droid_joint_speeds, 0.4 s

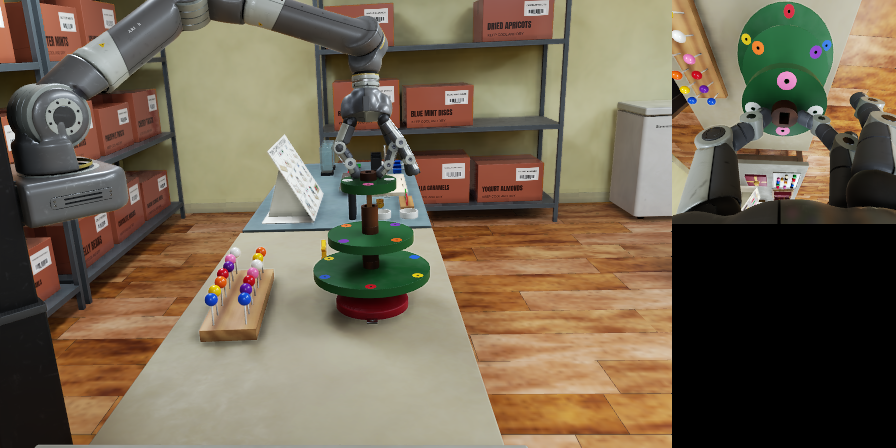R joints -6 53 -54 78 7 83 -25, 607 -314 325, -14 -14 -98, 69 -72 0, 31, tips 0 -28 175, 30 94 176, 0 27 178, -30 101 174. Torso joints 858. Base. Camera -308 -1205 580, 65 71 -28, 73 -68 -4

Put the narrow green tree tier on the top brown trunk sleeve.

[0.01, 0.08, 0.06, 0.06, 0.12, -0.17, 0.05, 0.89, 0.000, 0.000, 0.000, 0.000, 0.000, 0.000, 0.000, 0.000, 0.000, 0.000, 0.000, 0.000, 0.000, 0.000, 0.000, 0.000]
